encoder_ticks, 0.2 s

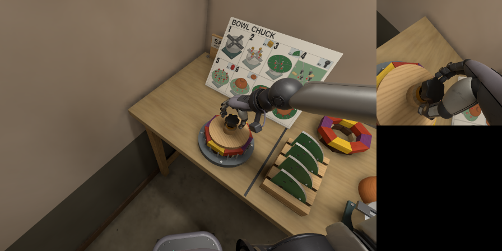R joints 157 56 12 122 -70 -25 1, 457 -187 993, 0 0 -100, 80 59 0, 54, tips 13 6 105, 20 73 105, 6 73 105, -8 34 55. Torso joints 787. Base. Head -6 54. Camera 123 -12 1450, 58 -6 -81, -10 -100 0
3832,2685,2181,3431,1254,1759,2058,54,13,6,105,20,73,105,6,73,105,-8,34,55,787,0,0,2048,1983,2667

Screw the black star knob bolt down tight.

3819,2706,2203,3422,1275,1738,2004,54,13,6,105,20,73,105,6,73,105,-8,34,56,788,0,0,2048,1984,2667
